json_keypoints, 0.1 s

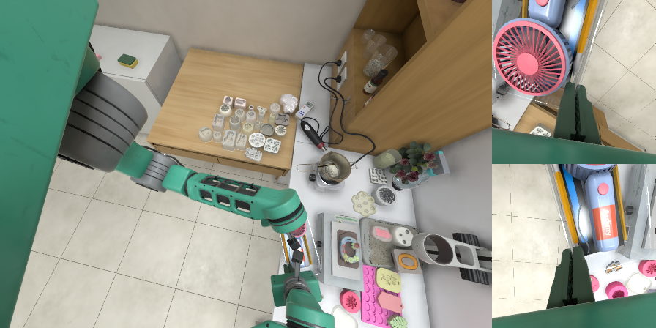R 323 -71 195, 11 22 -97, 99 0 12, 2. L 324 75 190, 11 -4 -99, -99 0 -11, 2. Base. Camera 208 54 816, 5 36 -93, 99 -14 0
{"right": {"points": [309.3, -97.1, 310.9, 311.9, -70.5, 193.4, 333.9, -70.6, 195.9]}, "left": {"points": [310.0, 79.5, 309.6, 312.5, 74.9, 189.2, 334.6, 74.8, 191.7]}, "base": [0.0, 0.0, 0.000]}

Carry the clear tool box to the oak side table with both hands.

{"right": {"points": [308.7, -95.6, 311.1, 312.6, -68.9, 193.7, 332.4, -69.0, 196.0]}, "left": {"points": [309.3, 81.7, 310.1, 313.0, 77.0, 189.8, 332.9, 76.9, 192.1]}, "base": [1.3, 14.1, 0.035]}
